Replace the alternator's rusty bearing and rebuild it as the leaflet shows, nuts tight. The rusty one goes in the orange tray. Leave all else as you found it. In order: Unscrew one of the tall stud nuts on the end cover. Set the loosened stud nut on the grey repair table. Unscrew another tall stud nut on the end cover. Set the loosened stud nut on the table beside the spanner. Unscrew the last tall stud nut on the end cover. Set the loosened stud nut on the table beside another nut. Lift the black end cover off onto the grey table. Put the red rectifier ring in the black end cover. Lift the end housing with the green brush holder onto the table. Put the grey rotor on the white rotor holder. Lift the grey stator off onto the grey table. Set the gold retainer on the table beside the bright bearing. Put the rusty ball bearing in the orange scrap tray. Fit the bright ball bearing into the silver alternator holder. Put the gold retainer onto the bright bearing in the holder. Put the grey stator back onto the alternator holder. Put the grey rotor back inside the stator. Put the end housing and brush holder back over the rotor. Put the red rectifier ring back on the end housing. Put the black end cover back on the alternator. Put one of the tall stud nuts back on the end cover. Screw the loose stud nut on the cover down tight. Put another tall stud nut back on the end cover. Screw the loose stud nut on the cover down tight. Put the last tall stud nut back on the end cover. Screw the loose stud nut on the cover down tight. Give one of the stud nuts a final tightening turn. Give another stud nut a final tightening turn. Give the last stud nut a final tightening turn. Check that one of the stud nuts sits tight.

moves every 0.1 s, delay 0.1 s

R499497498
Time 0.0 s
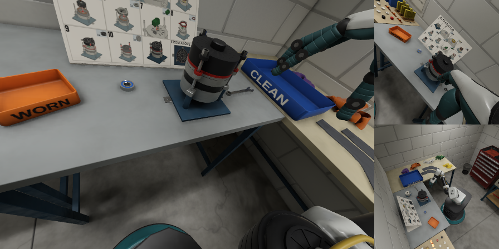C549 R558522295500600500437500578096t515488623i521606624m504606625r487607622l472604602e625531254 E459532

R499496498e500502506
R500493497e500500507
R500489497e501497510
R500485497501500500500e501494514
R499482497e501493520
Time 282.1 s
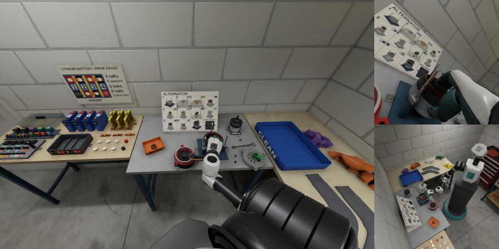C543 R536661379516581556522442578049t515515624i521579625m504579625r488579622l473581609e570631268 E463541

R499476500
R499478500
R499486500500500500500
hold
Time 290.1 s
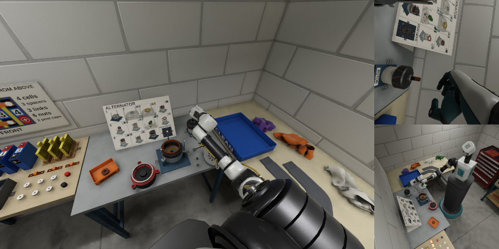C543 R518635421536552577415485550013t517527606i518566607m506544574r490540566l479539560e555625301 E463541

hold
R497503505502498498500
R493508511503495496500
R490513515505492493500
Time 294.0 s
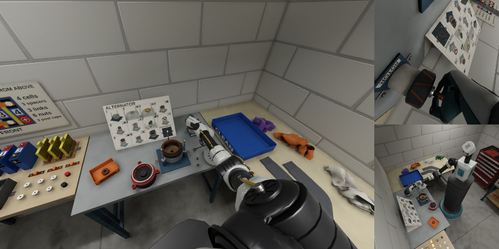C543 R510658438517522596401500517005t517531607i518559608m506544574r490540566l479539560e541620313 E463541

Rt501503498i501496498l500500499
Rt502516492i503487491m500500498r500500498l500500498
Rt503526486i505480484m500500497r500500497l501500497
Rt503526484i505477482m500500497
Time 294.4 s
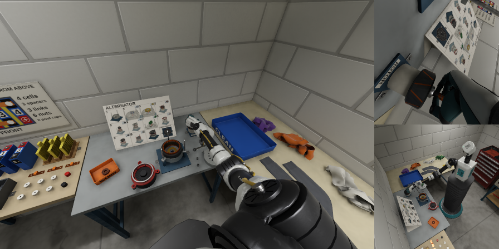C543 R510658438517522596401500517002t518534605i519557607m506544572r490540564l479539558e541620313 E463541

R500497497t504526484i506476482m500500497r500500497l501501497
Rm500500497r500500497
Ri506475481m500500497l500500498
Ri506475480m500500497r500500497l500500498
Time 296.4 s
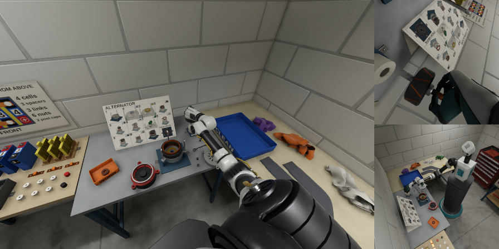C543 R506634430511521597401501511001t521536605i519558608m506545562r490543556l478542551e550624304 E463541

R477476459501491498500
R476479458501490498500
R476484457501489498500
R476487457501488498500
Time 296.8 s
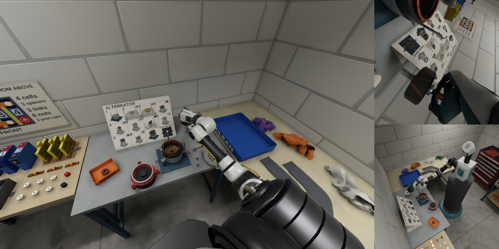C543 R497628414499520598400504498001t522536605i519558608m506545562r490543556l478542551e556627297 E463541

R476489457501488499500
R475491457501488499500
R475494457501489498500
R475496457501489498500
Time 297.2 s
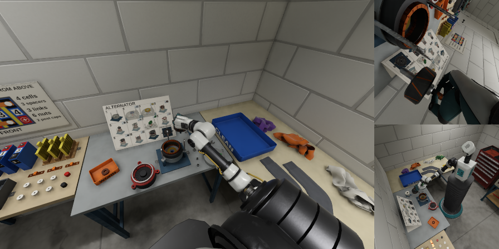C543 R487627398485519597402507483001t522536605i519558608m506545562r490543556l478542551e560629290 E463541

R475499457501489499500
R476503458501490499500
R479509462501492499500
R482513469500493499500t498524483
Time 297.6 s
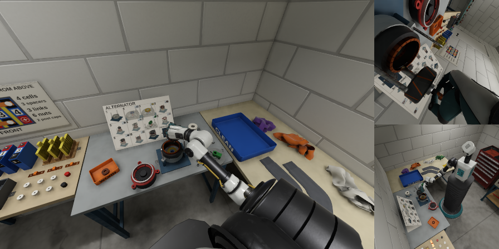C543 R478631382473517595405510471000t522536605i519558608m506545562r490543556l478542551e558634281 E463541

R488513478500495500500
R493511487500496500500
R497507494
hold
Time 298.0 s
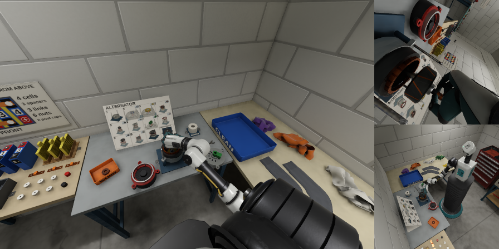C543 R474637377468517593406510466000t522536605i519558608m506545562r490543556l478542551e557636276 E463541

hold
hold
hold
hold
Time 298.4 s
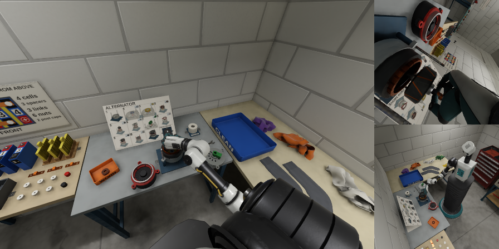C543 R474638377468517593407510466000t522536605i519558608m506545562r490543556l478542551e556636276 E463541

R500496498
R502497498501500499500
R502499498
R502500498501500499500
R501500498
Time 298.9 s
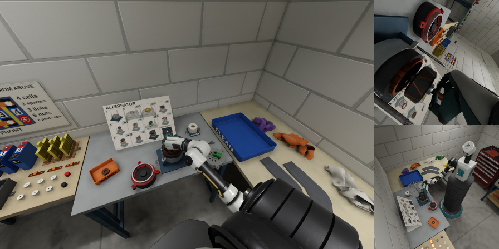C543 R475639377468516593407512466000t522536605i519558608m506545562r490543556l478542551e557635275 E463541

R501500498500500499500
R500500498
R499501498
R499501498
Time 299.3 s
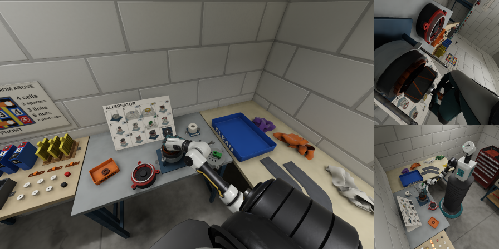C543 R475641377468516593407513466000t522536605i519558608m506545562r490543556l478542551e557636275 E463541

R500501498
R500500498
R500501497
R500501498
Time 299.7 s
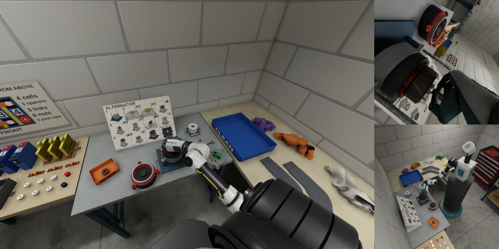C543 R475643377468516593407513466000t522536605i519558608m506545562r490543556l478542551e556636274 E463541

R500501498
R500501498
R500501498t497524483i506474478
R500501497
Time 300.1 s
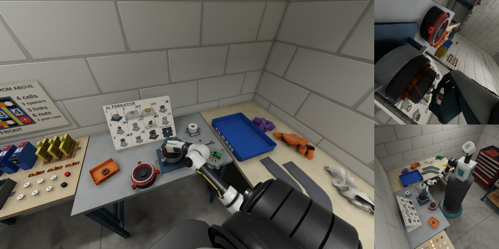C543 R475646377468516594407513466000t522536605i519558608m506545562r490543556l478542551e556636274 E463541

R500500497
R500501498
R500501498
R500501498
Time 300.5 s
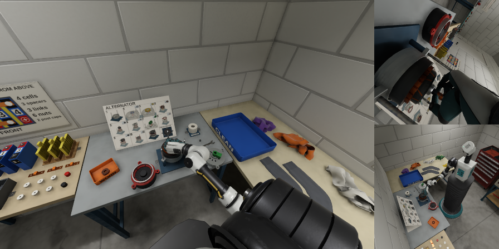C543 R475648377468516593407512466000t521536605i519558608m506545562r490543556l478542551e556636273 E463541

R500501498
R500501498
R500501498
R500501498
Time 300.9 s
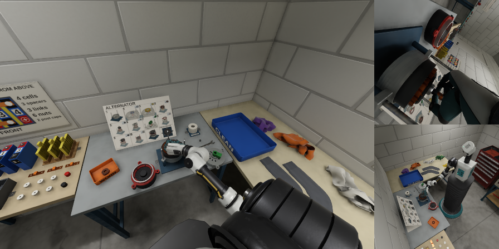C543 R475650377468516594407512466000t521536605i519558608m506545562r490543556l478542551e556636273 E463541

R500501498
R500501498
R500501498
hold
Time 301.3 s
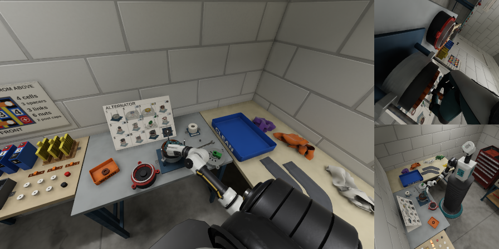C543 R475653377468516594407512466000t521536605i519558608m506545562r490543556l478542551e555636273 E463541

R500499497
hold
hold
R500495498
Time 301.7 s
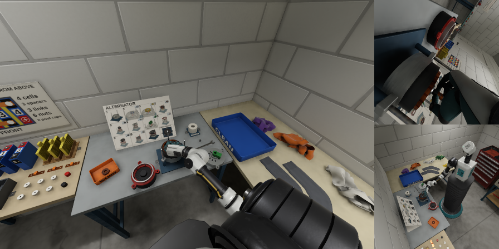C543 R475653377468516594407512466000t520536605i519558608m506545562r490543556l478542551e555637273 E463541

hold
hold
hold
hold
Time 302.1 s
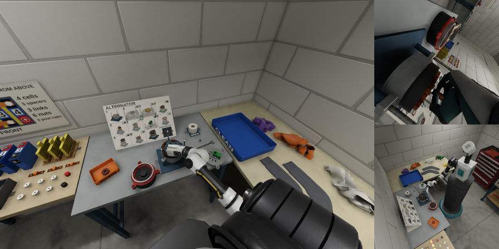C543 R475653377468516593407512466000t520536605i519558608m506545562r490543556l478542551e555637273 E463541

hold
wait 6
R500498498500500500500t500519489i505477483
Rt499508496i502490495
Rt500499500i500501500
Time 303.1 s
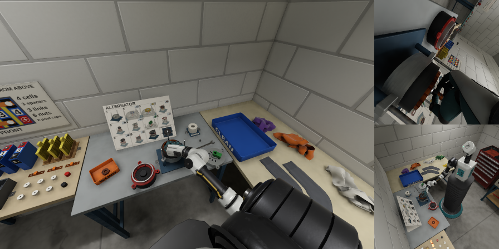C543 R475653377468515594407512466001t521535606i519558608m506545562r490543556l478542551e555637273 E463541

Rt499497500i499503500
Rt499496500i499504499
Rt498492501i499508499m500499505r500499502l500499501
Rt497493501m500498507r500498506l501498505
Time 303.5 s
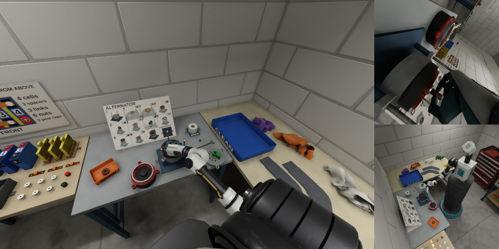C543 R475652378468515594407512466009t520530606i518563607m506545563r490543556l478542551e555637274 E463541

Rt497497500i499504500m500499508r500498504l500498504
R499499499m500500506r500499507l501498506
R499493499m500500504r500499505
R499485499i500499500m500500503l501500504
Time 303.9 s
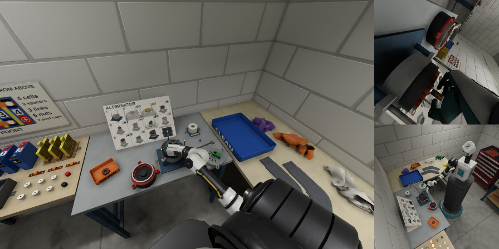C543 R475652377468516593407512466013t517527606i517567607m506543572r490541564l479539557e555637274 E463541

R500475500r500500502l500500502
R500467500r500500501
R499468500
R499476499
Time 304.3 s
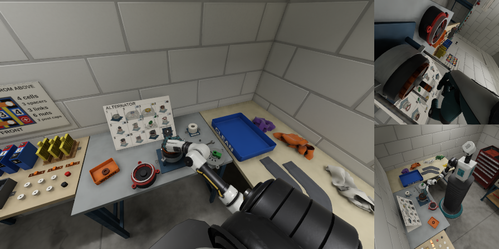C543 R475641378468516593407512466013t517527606i517567607m506543574r490540566l478539559e557636276 E463541

R499486499
hold
hold
hold
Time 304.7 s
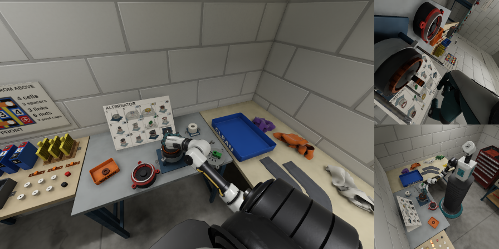C543 R475638377468516593407512466013t517527606i517567607m506543574r490540566l478539559e557635277 E463541

hold
hold
R498500501
hold
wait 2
